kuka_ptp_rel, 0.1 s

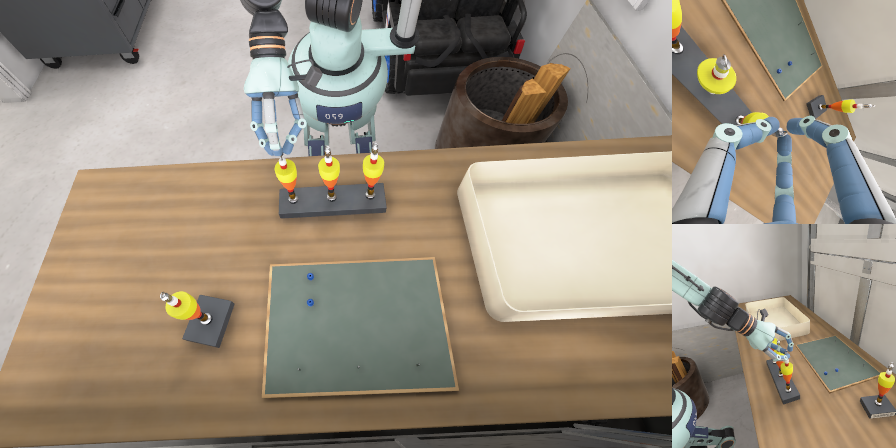R joints 26 -11 130 62 22 -15, 428 -127 213, 67 -1 -74, 35 -87 33, 12, tips 0 -15 146, 11 6 145, -12 8 146. Torso joints 206. Base. Camera 842 -24 689, -46 -1 -89, 5 100 -4

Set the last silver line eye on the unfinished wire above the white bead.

PTP_REL {A1 -0.07, A2 0.26, A3 0.21, A4 1.00, A5 -0.26, A6 -1.04}
GRIP(10.0)
